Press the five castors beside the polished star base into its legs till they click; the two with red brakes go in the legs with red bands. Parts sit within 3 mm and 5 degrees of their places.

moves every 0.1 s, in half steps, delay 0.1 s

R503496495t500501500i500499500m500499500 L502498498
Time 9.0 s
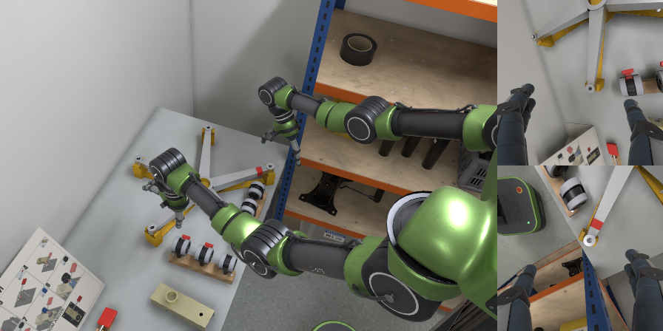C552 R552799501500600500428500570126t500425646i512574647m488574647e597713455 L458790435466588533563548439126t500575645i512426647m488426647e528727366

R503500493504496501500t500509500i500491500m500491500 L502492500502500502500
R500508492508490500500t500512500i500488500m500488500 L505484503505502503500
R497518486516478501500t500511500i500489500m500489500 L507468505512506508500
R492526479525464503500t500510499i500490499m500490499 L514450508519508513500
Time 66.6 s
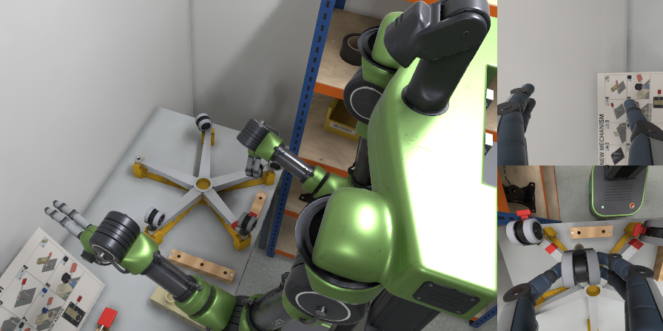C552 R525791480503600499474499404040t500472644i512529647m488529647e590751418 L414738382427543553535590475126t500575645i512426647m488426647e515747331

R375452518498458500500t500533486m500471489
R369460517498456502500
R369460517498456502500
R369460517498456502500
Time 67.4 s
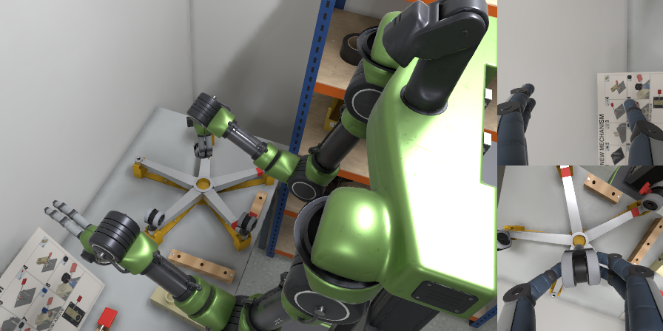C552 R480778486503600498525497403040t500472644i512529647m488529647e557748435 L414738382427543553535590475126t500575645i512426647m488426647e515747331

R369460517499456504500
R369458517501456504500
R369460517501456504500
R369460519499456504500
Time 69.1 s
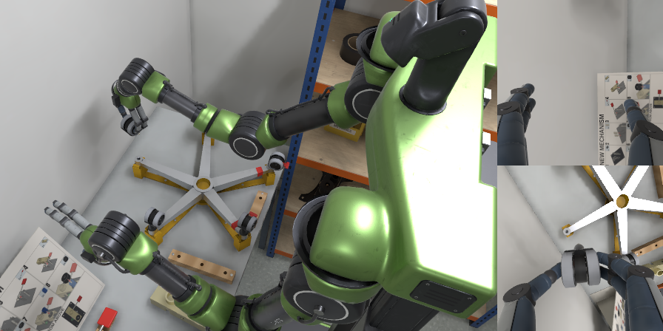C552 R430764494502600498574498433040t500472644i512529647m488529647e520726450 L414738382427543553535590475126t500575645i512426647m488426647e515748331

R502542500e496540503 L504542497e496544501
R502554500e498548502 L502554498e500552500
R502564500e498552500 L502564500e504554499
R502560500e498552500 L502562500e502554500
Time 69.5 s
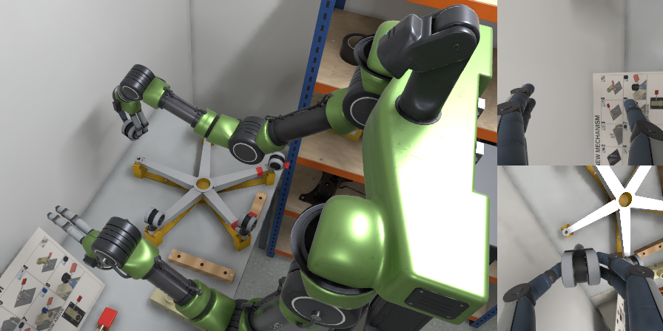C552 R430772494502600498574498433040t500472644i512529647m488529647e520734450 L414746382427543553535590475126t500575645i512426647m488426647e516756331

R504554497e498552500 L504556499e500554500
R504552497e498552500 L504552499e498552500
R504550497e498550500 L504550497e496552501
R502550500e496550503 L502550498e496552501
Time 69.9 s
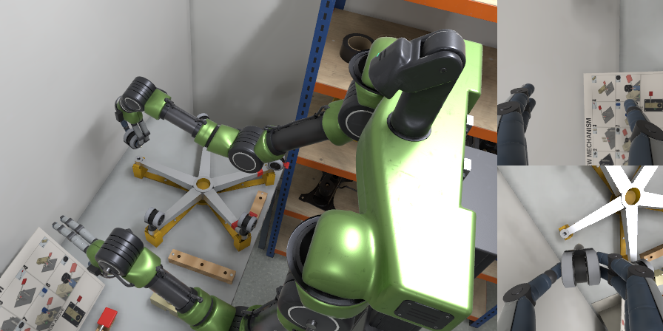C552 R430782494502600498574498433040t500472644i512529647m488529647e521743450 L414756382427543553535590475126t500575645i512426647m488426647e516765331

R502550500e496550503 L502550498e496552501
R502548500t500533487i500470488e496550503 L502550500e494552501
R502550500e496550503 L502550500e496552501
R502548500e496550501 L502548500e496552503
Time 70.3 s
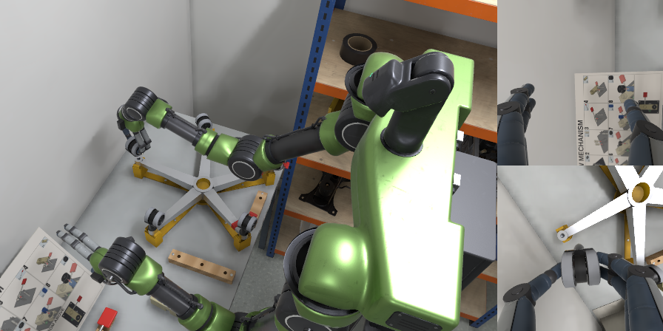C552 R430791494502600498574498433040t500472645i512529647m488529647e520753450 L414765382427543553535590475126t500575645i512426647m488426647e516775331

R502540498e496548503 L502542500e493550503
R502526498e496538503 L502530500e491540504
hold
R502502500
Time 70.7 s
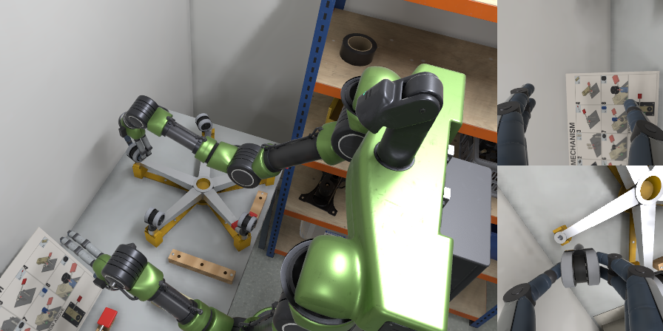C552 R430798494502600498574498433040t500471645i512529647m488529647e520760450 L414772382427543553535590475126t500575645i512426647m488426647e515782331

hold
hold
R493506516
R482514532
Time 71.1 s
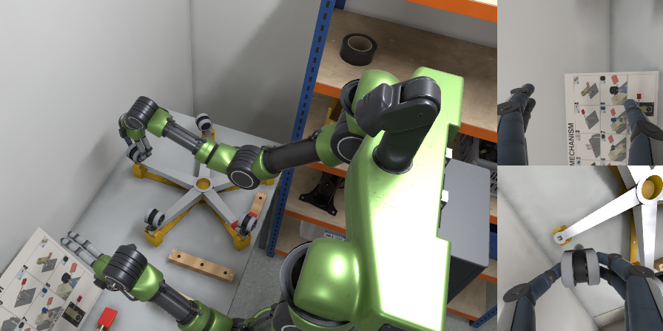C552 R430798494502600498574498433040t500471645i512529647m488529647e520759450 L414773382427543553535590475126t500575645i512426647m488426647e515782331

R472520546
R471524548500500502500
R477524539
R488526523
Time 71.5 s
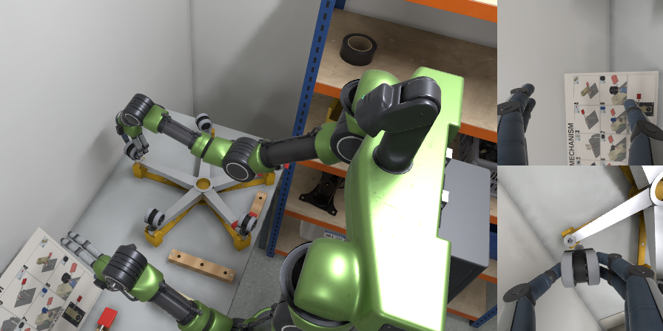C552 R425802502502600498574497433040t500471645i512529647m488529647e515753455 L414773382427543553535590475126t500575645i512426647m488426647e515782331

R496526511 L504498497
R501526504
R502526500
R502526500
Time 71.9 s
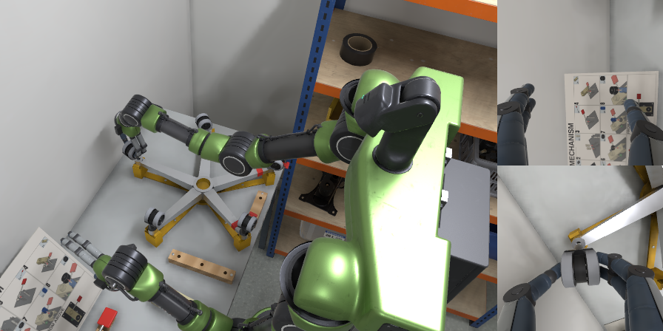C552 R424807504501600498574498433040t500471645i512529647m488529647e515752456 L414773382427543553535590475126t500575645i512426647m488426647e515782331

hold
hold
R504500497
R504498497
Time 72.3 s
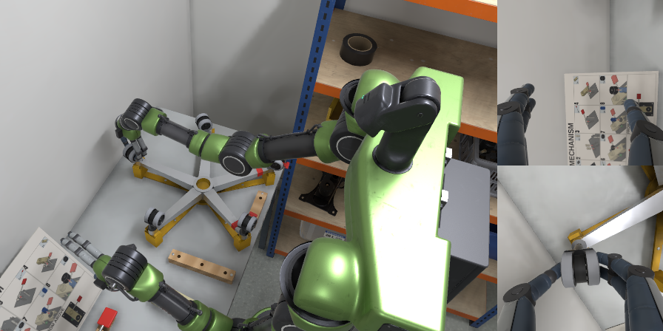C552 R423810504501600498574498433040t500471645i512529647m488529647e515752456 L414773382427543553535590475126t500575645i512426647m488426647e515782331

hold
hold
hold
R502508500
R502518500
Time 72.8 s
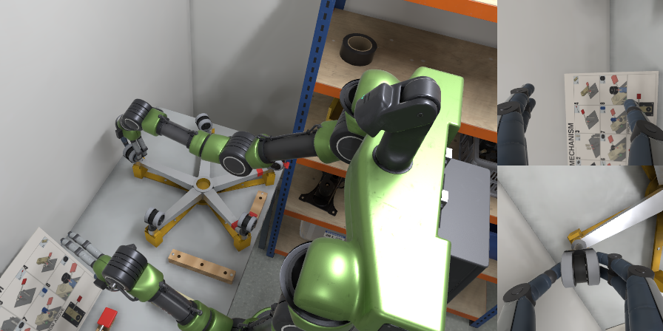C552 R424810504501600498574498433040t500471645i512528647m488529647e515752456 L414773382427543553535590475126t500575645i512426647m488426647e515782331

R504524499
R504526497
R504528497
R504536497t500532488m500471489
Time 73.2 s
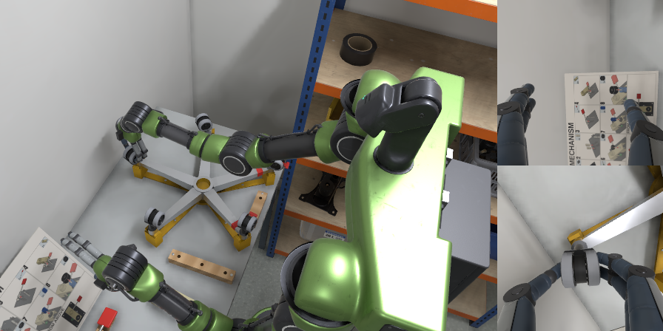C552 R423813504500600499574499433040t500471645i512529646m488529646e514751456 L415772382427543553535590475126t500575645i512426647m488426647e515782331

R504538499
R504532499t500534485i500472491m500473491
R506520499
R506508499
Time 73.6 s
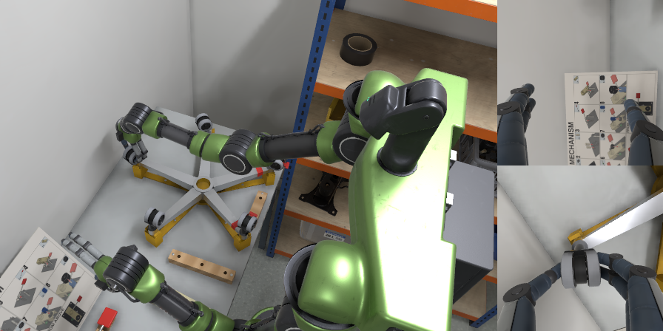C552 R423813504500600499574499433040t500472644i512529646m488530646e513750456 L415773381427543553535590475126t500575645i512426647m488426647e515782331

R506498499
R506490497
R506488497
hold
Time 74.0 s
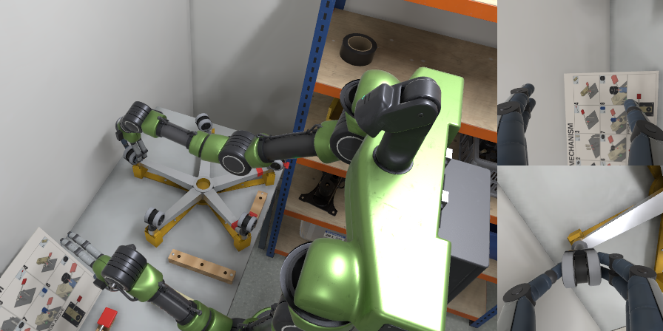C552 R423813504501600498574498433040t500472644i512530646m488530646e514752456 L414773382427543553535590475126t500575645i512426647m488426647e515782331

hold
hold
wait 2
R504494497t500518495i500485497m500485497
R504498497t500501500i500500501m500500501
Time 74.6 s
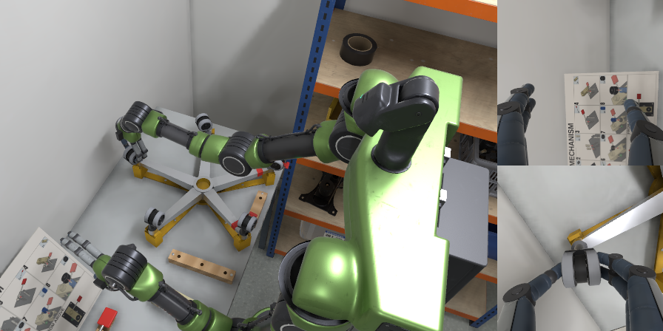C552 R423813504501600498574498433041t500472644i512530646m488530646e515752456 L414773382427543553535590475126t500575645i512426647m488426647e515782331

Rt500499500i500501500m500501500
R504496497t500498500i500502500m500502500
R504478499t500498499i500504499m500504499
R502454500t500498500
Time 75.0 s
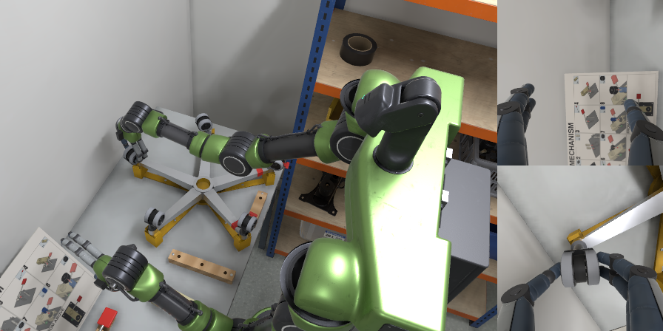C552 R424812504501600498574498433047t500468645i512532647m488532647e515752456 L415773382427543553535590475126t500575645i512426647m488426647e515782331

R504422499m500502500
R507400497i500501500
R526392487t500498500
R548398476
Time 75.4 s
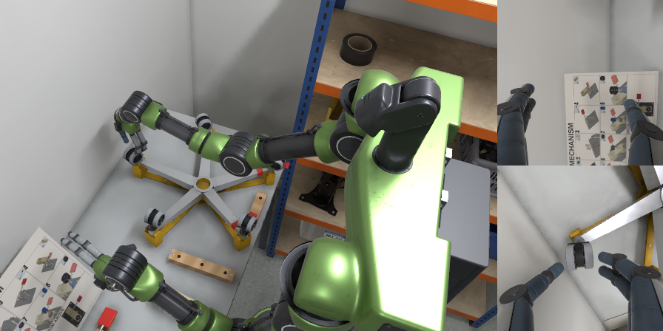C552 R425797503501600499574499433051t500467645i512535646m488534647e515753455 L414773382427543553535590475126t500575645i512426647m488426647e515782331

R572414464t500498500m500501500
R583432457t500498501
R578452461
R563466467
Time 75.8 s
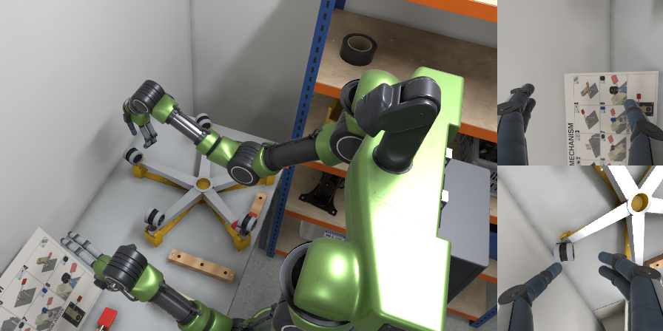C552 R437784497500600499574499433054t500464645i512535646m488535646e522761452 L415773382427543553535590475126t500575645i512426647m488426647e515782331

R539480480
hold
hold
hold
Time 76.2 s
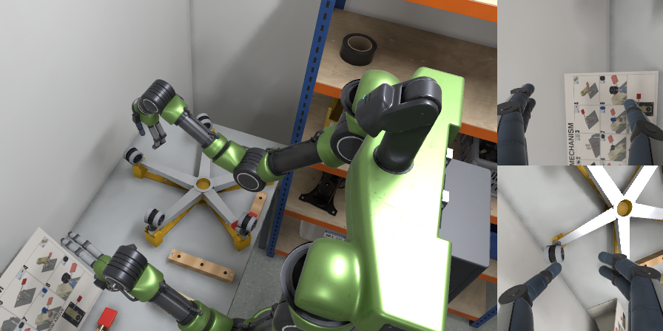C552 R442782495501600499574498433054t500464646i512535646m488535646e525763451 L414773382427543553535590475126t500575645i512426647m488426647e515782331

hold
hold
hold
hold
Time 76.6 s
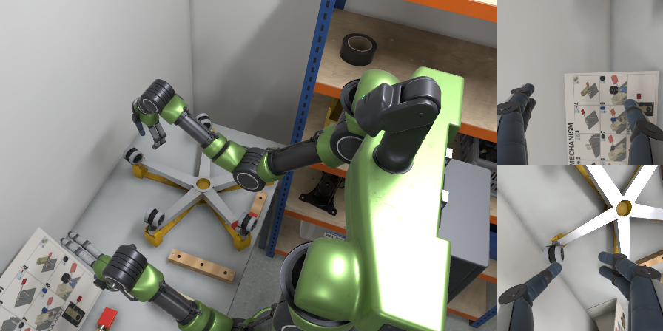C552 R442782495501600498574498433054t500464646i512535646m488535646e525763451 L414773382427543553535590475126t500575645i512426647m488426647e515782331

hold
hold
hold
hold
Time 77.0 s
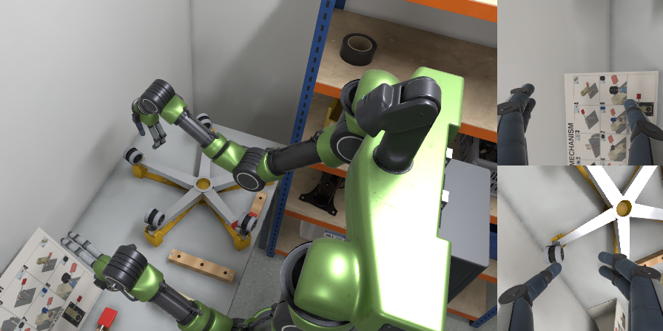C552 R442782495501600498574498433054t500464646i512535646m488535646e525763451 L414773382427543553535590475126t500575645i512426647m488426647e515782331

done
